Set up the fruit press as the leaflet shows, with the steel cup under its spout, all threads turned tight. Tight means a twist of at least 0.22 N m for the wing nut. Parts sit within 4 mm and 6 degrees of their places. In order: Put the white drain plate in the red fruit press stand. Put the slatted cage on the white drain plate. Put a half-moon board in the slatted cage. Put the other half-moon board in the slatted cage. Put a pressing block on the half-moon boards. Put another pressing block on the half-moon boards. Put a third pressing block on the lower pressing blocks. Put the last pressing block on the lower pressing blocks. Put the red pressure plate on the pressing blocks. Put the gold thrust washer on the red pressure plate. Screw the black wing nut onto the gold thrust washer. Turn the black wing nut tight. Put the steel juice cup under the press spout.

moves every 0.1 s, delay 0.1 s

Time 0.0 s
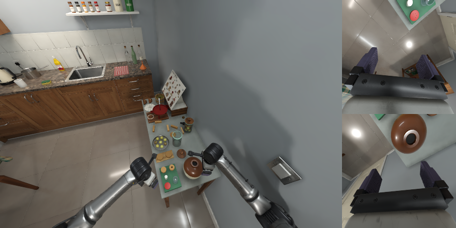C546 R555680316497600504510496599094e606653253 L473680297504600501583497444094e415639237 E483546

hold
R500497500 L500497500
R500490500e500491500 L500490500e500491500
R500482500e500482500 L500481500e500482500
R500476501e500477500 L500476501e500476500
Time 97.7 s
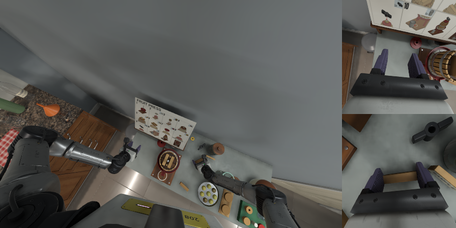C568 R550750249475579556592500540075e599642207 L436697271525577559592500460050e364610266 E511569

R500500500500500500490
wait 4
R500488500
R499476500
R498465498500501500500
R492459495501503500500
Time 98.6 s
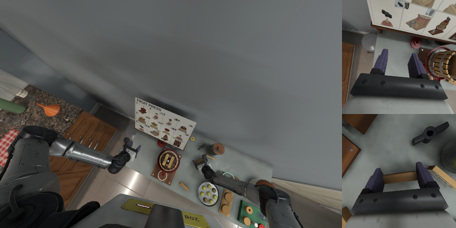C568 R550744249476579556592500540075e605638208 L436697271525577559592500460050e364610266 E511569

R481459486500506500500
R472463480500509500500
R466465477500511500500
R464466477501512500500
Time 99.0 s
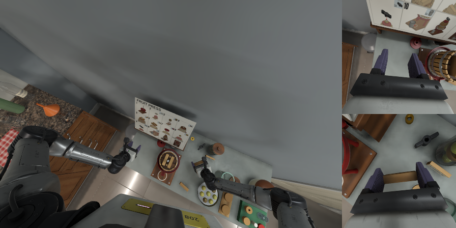C569 R545730245482579558595500531075e611637206 L439699273526577559592500460050e367613268 E511569

R462465481501513501500e486513490
R461465486500514501500
R460465491500515500500
R460465493500516500500
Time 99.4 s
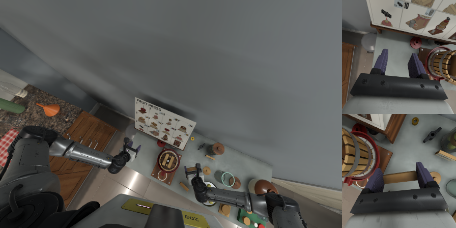C569 R529715238492579561599500512075e604643202 L439699273525577559592500460050e367613268 E511569

R459465494500516500500
R459465495500516500500
R458468498501516500500
R457473501501517500500
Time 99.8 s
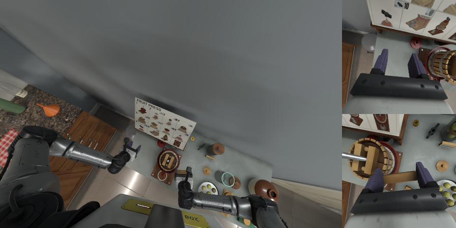C568 R509698233506579561599500490075e584651196 L436696271525577559592500460050e364610266 E511569

R457487510500518499500
R460500517500518499500
R469507520500514500500
R480509518500510501500
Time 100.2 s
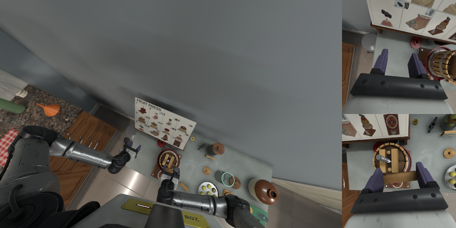C568 R492694238522579558594499465075e561658196 L436696271525577559592500460050e364610266 E511569

R491508514500505500500
R497506510500502500500
R501504506
R502502503
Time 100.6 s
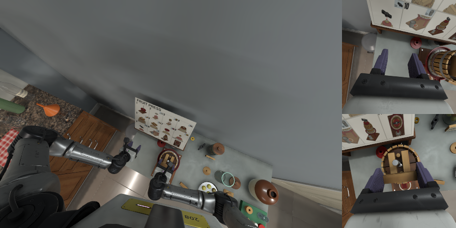C568 R489697243526579556591500459075e556658198 L436696271525577559592500460050e364610266 E511569

R501501502
hold
hold
R501500500
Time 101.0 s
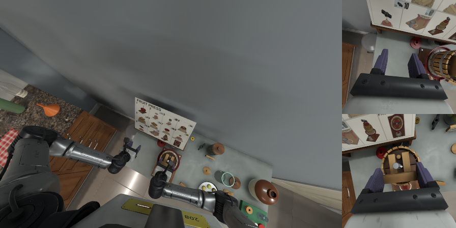C568 R489698244526579556591500459075e557658199 L436696271525577559592500460050e364610266 E511569

hold
hold
R501505502
R502509504
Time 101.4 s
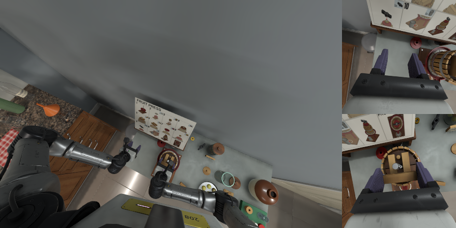C568 R489698244526579556591500459075e557658199 L436696271525577559592500460050e364610266 E511569

R502510504
R501508501
R500505500
hold
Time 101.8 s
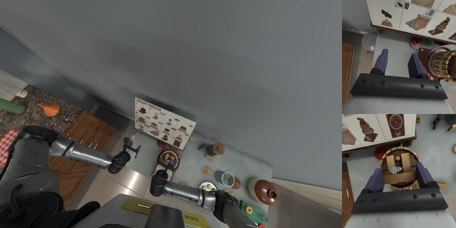C568 R490702245525579556591500459075e557658199 L436696271525577559592500460050e364610266 E511569

R500501500
hold
R500501500500500500510
hold
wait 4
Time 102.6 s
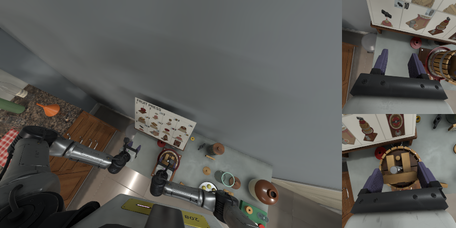C568 R490702245525579556591500459085e557658199 L436697271525577559592500460050e364610266 E511569

R499498499
R497491493e499500501
R495484486500499500460
R498483478500495500460
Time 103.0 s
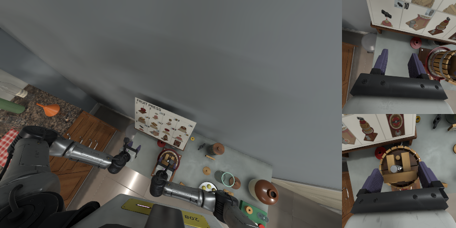C568 R489699243525579556591500459085e557658199 L436696271525577559592500460050e364610266 E511569

R503489472500490500460
R512503472500486500500
R518516476499483500460
R522522479499481500500
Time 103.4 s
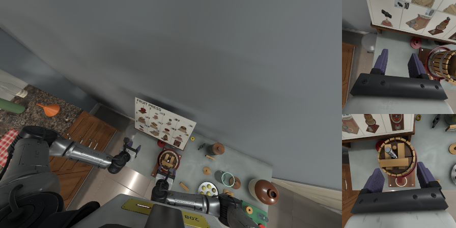C568 R492697233516579559596500473070e567657195 L436696271525577559592500460050e364610266 E511569

R522523479500481500500
R521524478500481500500
R521524477499481500500
R521523477499480500500
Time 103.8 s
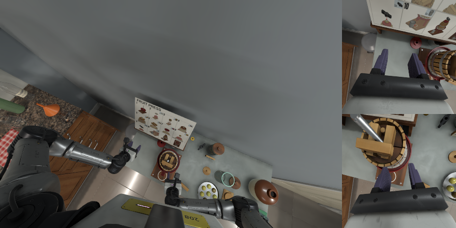C568 R500707224500579561600500501044e582652195 L436696271525577559592500460050e364610266 E511569

R521523478499480500500
R521523477499481500500
R521523477499481500500
R521523477499481500500
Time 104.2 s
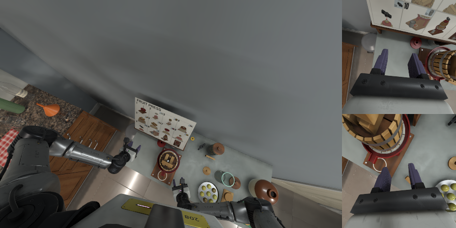C568 R509717214483580558596500528044e593647196 L436696271525577559592500460050e364610266 E511569

R521523478500481500500e517490507
R521523477500481500500
R521523477499481500500
R521522476499481500500
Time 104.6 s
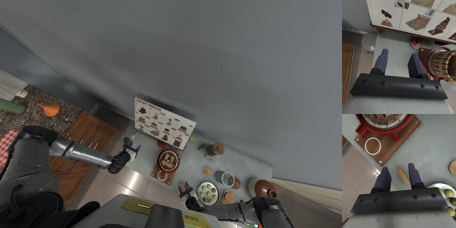C568 R518726204468580551585500553044e599643198 L436696271525577559592500460050e364610266 E511569

R520521478499482500500
R517518481499485500500
R513514486500489499500
R508509490500492499500
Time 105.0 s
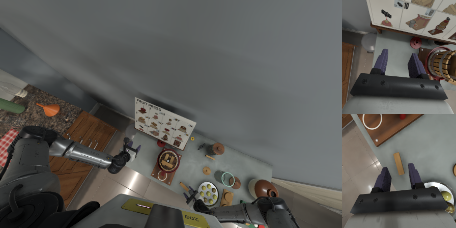C569 R528736198458581541570500571044e604644200 L439699273526577559592500460050e367612268 E511569

R505506494500495500500
R503503497500497500500
R502502498
hold
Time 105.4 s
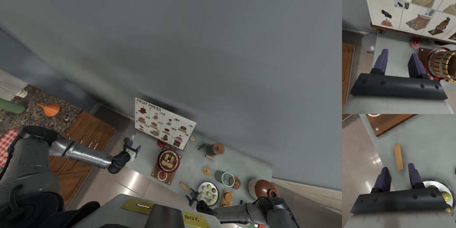C568 R527736194455581538565500576044e602641198 L436696271525577559592500460050e364610266 E511569

hold
R500500500
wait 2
R498509502500499500500
R496518504
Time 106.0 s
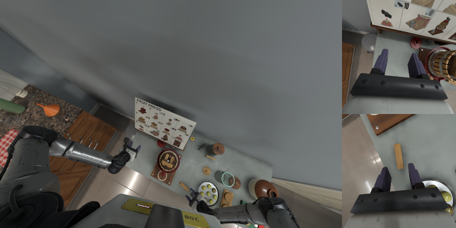C568 R528737193455581538565500576044e601642198 L436696271525577559592500460050e364610266 E511569

R492525507
R492527506
R494524505
R497519503499500500500e484509504
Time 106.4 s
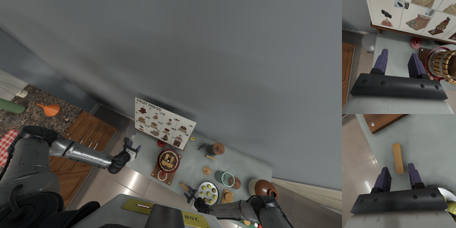C568 R525747196455581538564500577044e593647199 L436696271525577559592500460050e364610266 E511569

R499510501
R500504501
R500500500
R500500500500500500460
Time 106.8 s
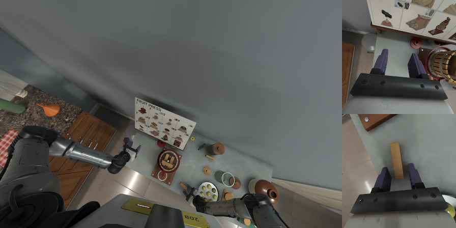C568 R524751196455581537564500577044e590648200 L436696271525577559592500460050e364610266 E511569

R500500500500500500460
R500500500500500500460
R500500500500500500460
R500500500500500500467
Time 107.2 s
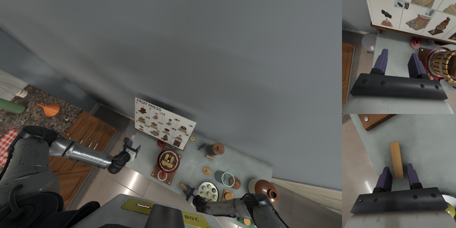C568 R524751196455581537564500577029e590648200 L436696271525577559592500460050e364610266 E511569

hold
hold
hold
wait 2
R500488500
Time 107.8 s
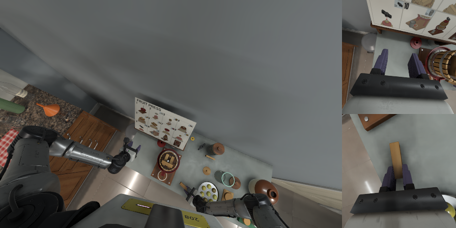C568 R524751196455581537564500577019e590648200 L436696271525577559592500460050e364610266 E511569

R500476501
R501465505
R500459511
R499458522500498500500
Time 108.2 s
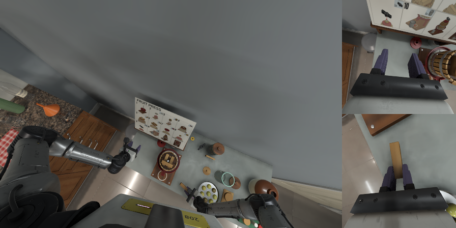C568 R524740198455581537564500577019e599643201 L436696271525577559592500460050e364610266 E511569

R499461534501497501500e522480527
R498463542501496501500
R498464543500496500500
R499464542500496500500e517478527
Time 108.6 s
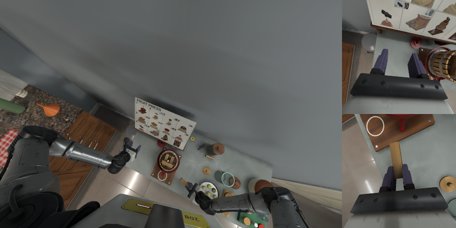C568 R524724211453581536561500580019e608634213 L436696271525577559592500460050e364610266 E511569

R499464542500496500500e516478522
R499464542500496500500
R498464542500496500500
R496464542500496501500
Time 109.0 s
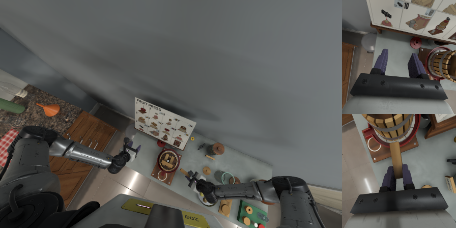C569 R527711231452581533556500583019e616626226 L439699273526577559592500460050e367613268 E511569

R491465539500494501500
R480467534500491500500e492480542
R468472529500489500500e482489542
R459487524500491500500e470502539
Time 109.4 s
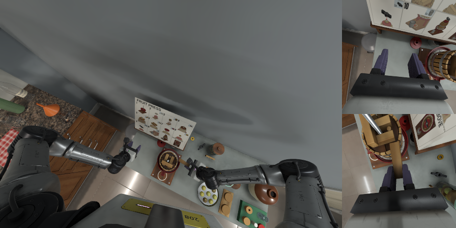C569 R521697246448581528547500588019e614618243 L440699273526577559592500460050e367613268 E511569

R457503521e463511533
R462511514
R472512508
R484510500500500500500
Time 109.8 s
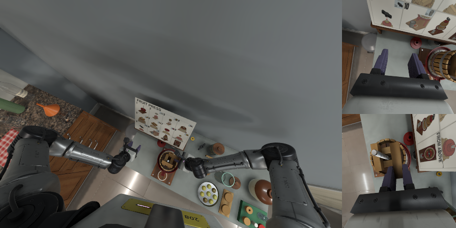C568 R502696252447581524542500591019e597621252 L436696271525577559592500460050e364610266 E511569

R492506496
R496503495
R498502497
R499502498
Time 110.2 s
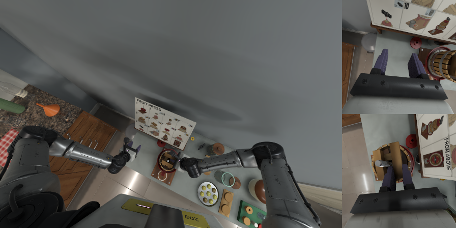C568 R498698250447581524542500591019e595624251 L436696271525577559592500460050e364610266 E511569

hold
hold
hold
R500504498
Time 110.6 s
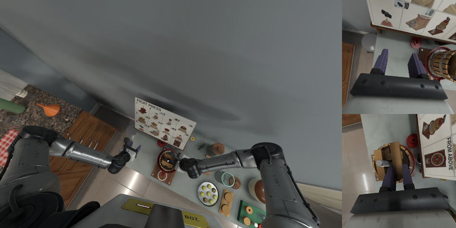C568 R498699250447581524542500591019e595624251 L436696271525577559592500460050e364610266 E511569

R500509495
R500510496
R500508498
hold
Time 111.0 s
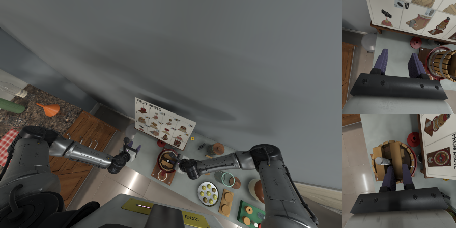C568 R498702249446581524542500591019e594626249 L436696271525577559592500460050e364610266 E511569

R500502500
hold
hold
R500500500500500500511
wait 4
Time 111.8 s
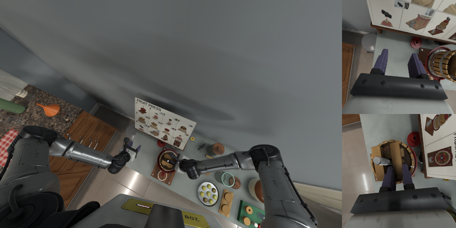C568 R498703249446581524542500591019e594626249 L436696271525577559592500460050e364610266 E511569

hold
hold
hold
R501498500 L501501499500500500506
R506491497 L506508497501503499500
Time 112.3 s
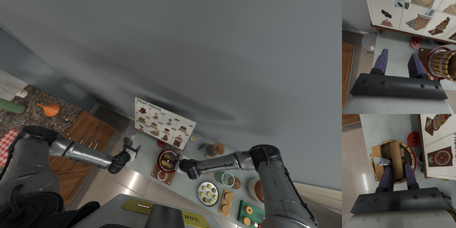C568 R498703249446581524542500591030e594626249 L436696271525577559592500460050e364611266 E511569

R513482494500500500520 L512517494503507498500
R523477490500504500500 L519528491505512497500
R529478486500509501500 L524535490506515497500
R529487484501515501500 L528539493506516496500
